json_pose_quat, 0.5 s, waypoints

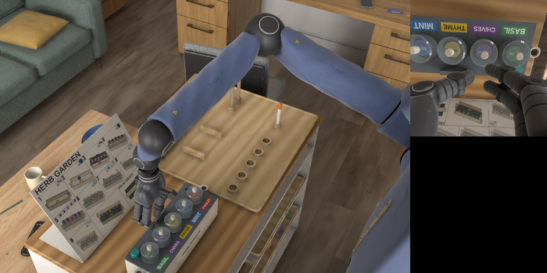R 745 195 188, 0 0 -100, 0 100 0, 15, tips 0 -18 175, 15 19 177, -15 19 177. Base. Camera 131 930 1407, 37 -63 -68, -86 -51 0
{"arm": {"position": [0.745, 0.195, 0.188], "rotation": [0.001, 0.000, 1.000, 0.000], "gripper": 0.015, "thumb": [0.000, -0.018, 0.175], "index": [0.015, 0.019, 0.177], "middle": [-0.015, 0.019, 0.177]}, "base": [0.000, 0.000, 0.000]}

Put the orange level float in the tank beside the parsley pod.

{"arm": {"position": [0.721, -0.012, 0.189], "rotation": [-0.002, 0.132, 0.991, -0.002], "gripper": 0.019, "thumb": [0.000, -0.022, 0.176], "index": [0.015, 0.020, 0.178], "middle": [-0.015, 0.020, 0.178]}}
